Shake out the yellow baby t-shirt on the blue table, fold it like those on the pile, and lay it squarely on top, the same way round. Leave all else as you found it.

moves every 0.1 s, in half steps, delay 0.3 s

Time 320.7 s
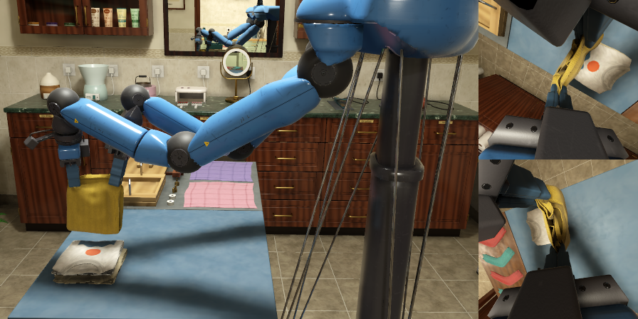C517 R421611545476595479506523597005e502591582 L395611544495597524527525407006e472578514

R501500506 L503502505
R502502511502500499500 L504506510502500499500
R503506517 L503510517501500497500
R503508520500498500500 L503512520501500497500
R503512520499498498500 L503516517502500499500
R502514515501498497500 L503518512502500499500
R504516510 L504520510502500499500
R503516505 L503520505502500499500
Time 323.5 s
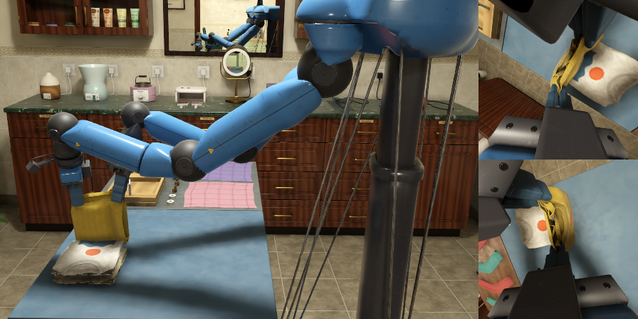C517 R422623543478596484506518598005e506593580 L396624543498595531528531409006e475583510

R500510474 L501510476504500500500
R500512474501502502500 L501510476504500500500
R501512476501502502500 L500512477504500500500
R501514476502502503500 L501514478504500500500
R501516478504502502500 L501516478504500500500
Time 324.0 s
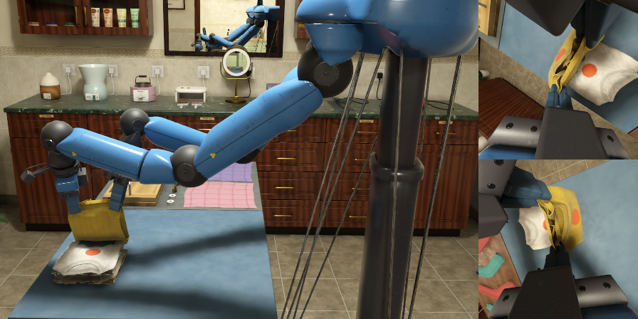C517 R422626536476596487508515598005e506592576 L396627536498594535528534410006e476585506

R501516478 L501518478504500500500
R501518478503502501500 L501518478504498500500
R501518478 L501518478504498500500
R501518478503502501500 L500516481504500500500
R501518478503502501500 L500516481504500500500
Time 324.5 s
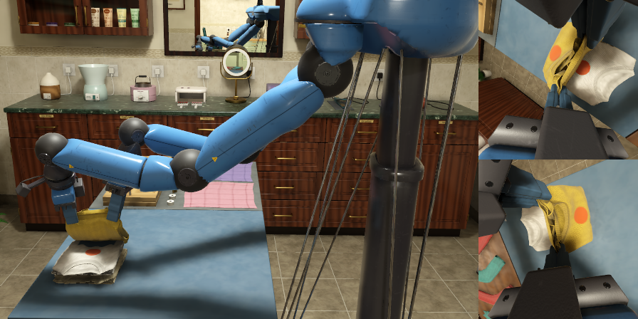C517 R422631530474596490509513599005e506591573 L396632530499592539529538412006e477586502

R502520480503502501500 L500518481504500500500
R502520480503502501500 L501520483504500500500
R502520480503502501500 L501520483504500500500
R501520483503502501500 L501518483
R502522485 L501520483503500501500
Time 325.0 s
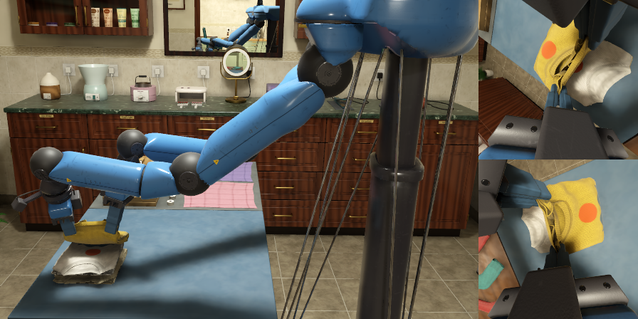C517 R422636524474596493510510599005e506588569 L396637525500590543530541414006e477586499

R502522485502500499500 L500520486503500501500
R500524486 L500522486502498499500
R500524486 L500520486
R503520489 L500518488
R502512492503500501500 L500512493502500499500
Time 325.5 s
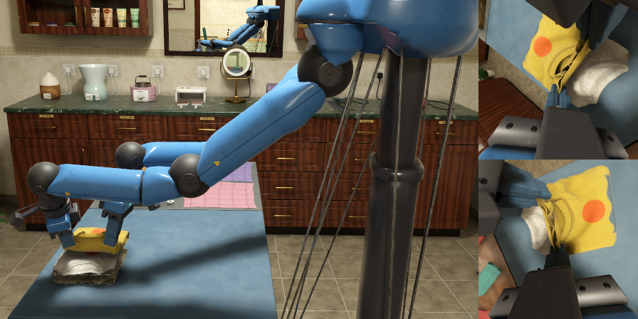C517 R422643519474596495511508599005e505585566 L397643520500589545531543415006e477586496

R501506497
hold
L500500500
hold
hold
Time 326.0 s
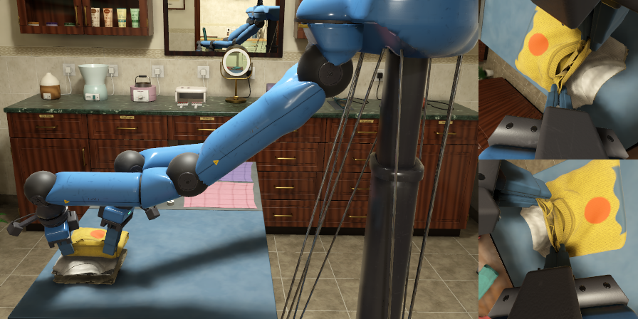C517 R422646518474596496511507599005e504584564 L397646519500589546531543416006e476585495

R502500499
hold
R502502499
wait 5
L501500497499500503500
R499498498 L500500496
R498498497 L499498494498498501500
